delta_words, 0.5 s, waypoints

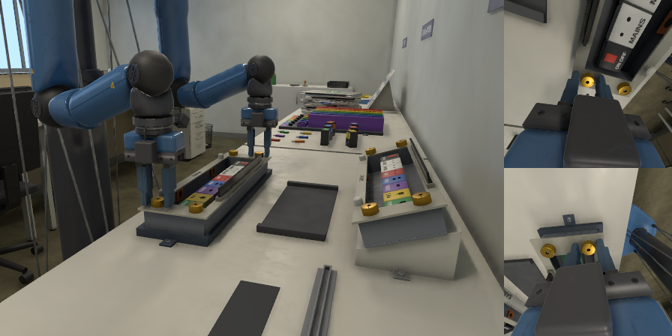R -169 248 667, 0 100 0, -98 0 20, 33. L 24 248 1047, 0 100 0, -98 0 19, 34. Base. Camera 1118, 0 27 96, 100 -2 0

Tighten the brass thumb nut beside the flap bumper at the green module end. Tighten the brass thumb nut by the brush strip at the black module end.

R up 1 ccw 66 L right 0 ccw 65 B500500500
